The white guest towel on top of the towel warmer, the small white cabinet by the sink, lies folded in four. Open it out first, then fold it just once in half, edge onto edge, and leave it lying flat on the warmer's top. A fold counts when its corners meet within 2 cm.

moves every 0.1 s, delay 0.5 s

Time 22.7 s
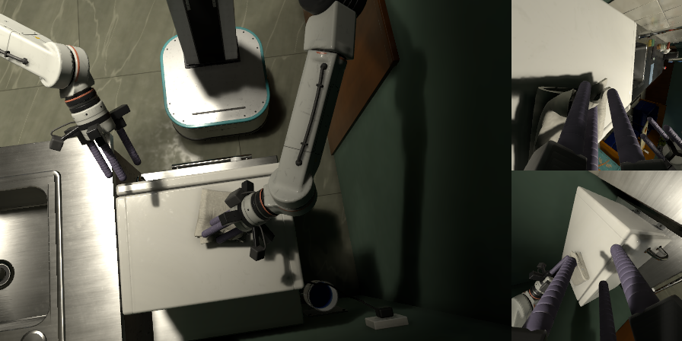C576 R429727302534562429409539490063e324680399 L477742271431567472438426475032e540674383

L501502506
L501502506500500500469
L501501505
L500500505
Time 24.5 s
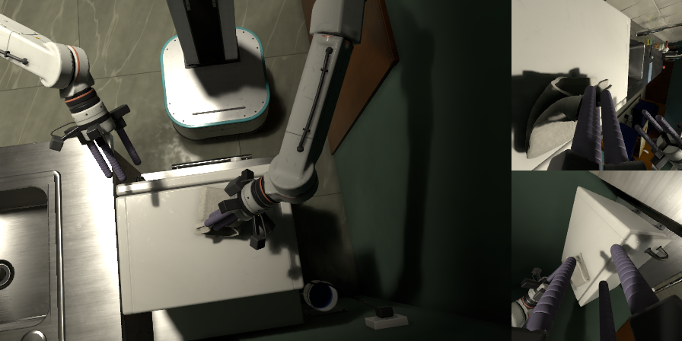C576 R429727302534562429409539490063e324680399 L477735276431567472438426475011e543667387

hold
hold
L501507497
L501515493500499500500
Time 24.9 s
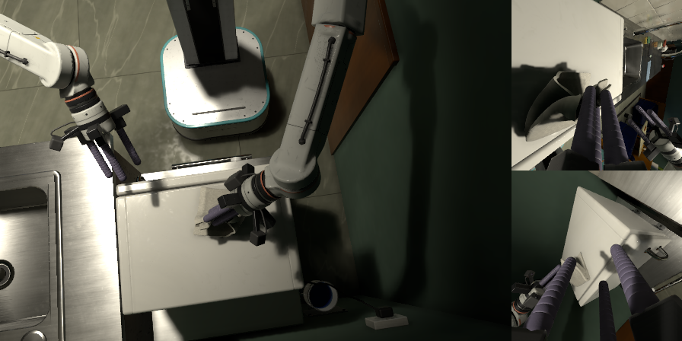C576 R429727302534562429409539490063e324680399 L477730278431567473438426475011e544664389

L500519492
L501517494499499500500
L501514501499499500500
L501510507500497500500
L500504510500492500500
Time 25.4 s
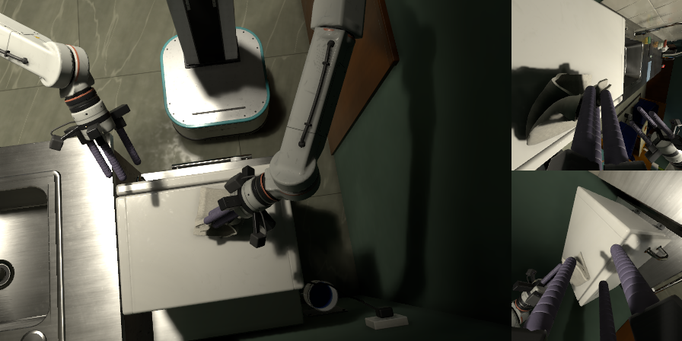C576 R429727302534562429409539490063e324680399 L477733276431567473438426475011e543665388

L500500511500488500500
L501500512500486499500
L501500511500486500510
L501498505500491500509
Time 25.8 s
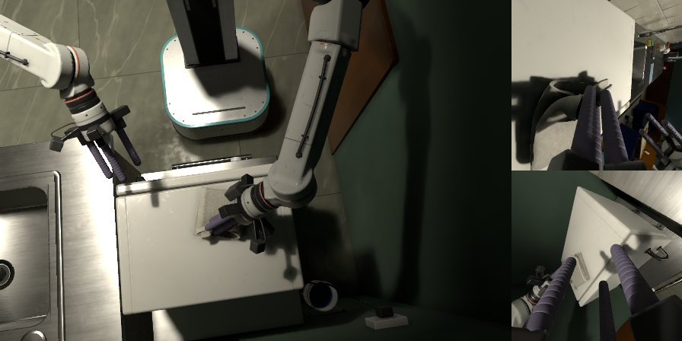C576 R429728302534562429409539490063e324680399 L477741275431567471439426474011e543670386

L501496498500497500524
L501494493e490502495
L500491491500500500530
L499487491
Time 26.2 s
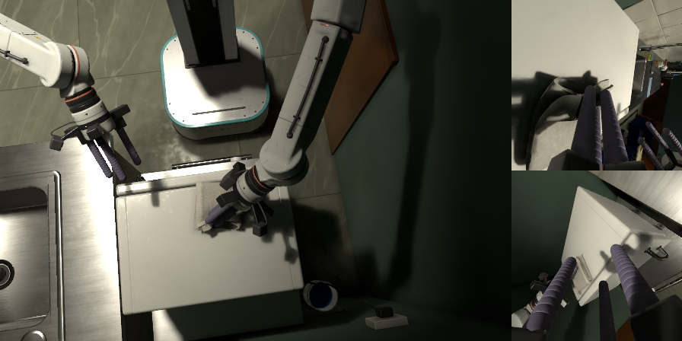C576 R429727302534562429409539490063e324680399 L477741279439567458445425462012e546659392

L501485491500501500510
L506485488499507499500
L510487485497513498500
L508493489499514500500
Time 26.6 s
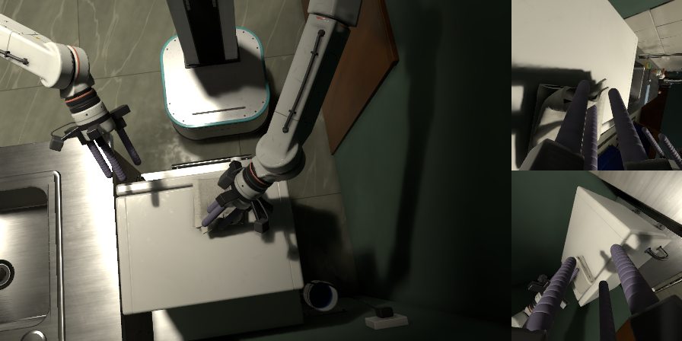C576 R429728302534562429409539490063e324680399 L477739276440567456446426461050e542658392

L501498496502513502500
L499499501502508501500
L499498503500502500503
hold
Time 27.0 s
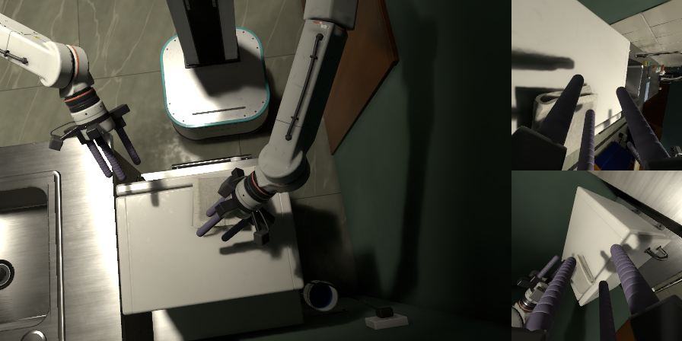C576 R429727302534562429409539490063e324680399 L478733270437567461441426468060e540663388

hold
L502500501
hold
hold
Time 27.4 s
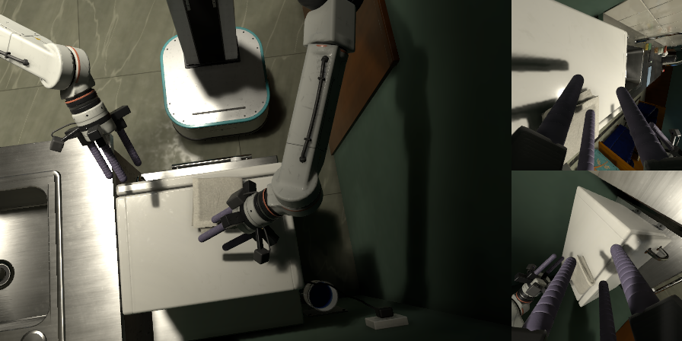C576 R429728302534562429409539490063e324680399 L479733269432567471438426474061e539671384

L500498502
hold
hold
hold
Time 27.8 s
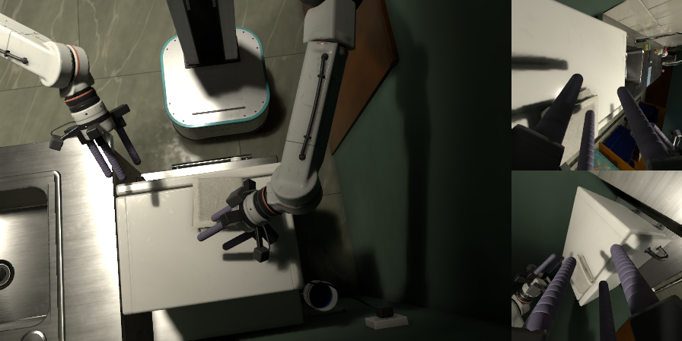C576 R429727302534562429409539490063e324680399 L479733269432567471438426474063e539671384

L496507511503501502485
L491515519506501503500
L494516515506501503500
L499513506506500503500
